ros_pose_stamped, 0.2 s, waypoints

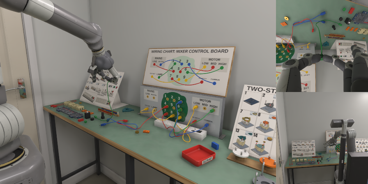R 582 182 265, 49 28 -83, -27 95 16, 4, tips 0 -16 158, 30 99 175, 0 12 160, -30 101 174. Base. Camera 47 -651 416, 65 73 -22, 75 -66 -1
pose: {position: {x: 0.5815, y: 0.1817, z: 0.2648}, orientation: {x: -0.110, y: 0.949, z: 0.114, w: 0.272}}
gripper: {position: 0.0043}
thumb: {thumb_x: 0.0000, thumb_y: -0.0157, thumb_z: 0.1583}
index: {index_x: 0.0303, index_y: 0.0994, index_z: 0.1748}
middle: {middle_x: 0.0000, middle_y: 0.0119, middle_z: 0.1598}
ring: {ring_x: -0.0303, ring_y: 0.1009, ring_z: 0.1741}
base: {forward: 0.0000, left: 0.0000, turn_left: 0.000}

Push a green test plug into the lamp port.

pose: {position: {x: 0.5820, y: 0.1813, z: 0.2640}, orientation: {x: -0.109, y: 0.949, z: 0.115, w: 0.272}}
gripper: {position: 0.0000}
thumb: {thumb_x: 0.0000, thumb_y: -0.0016, thumb_z: 0.1488}
index: {index_x: 0.0303, index_y: 0.0992, index_z: 0.1750}
middle: {middle_x: 0.0000, middle_y: -0.0097, middle_z: 0.1458}
ring: {ring_x: -0.0303, ring_y: 0.1008, ring_z: 0.1742}
base: {forward: 0.0002, left: 0.0000, turn_left: 0.000}
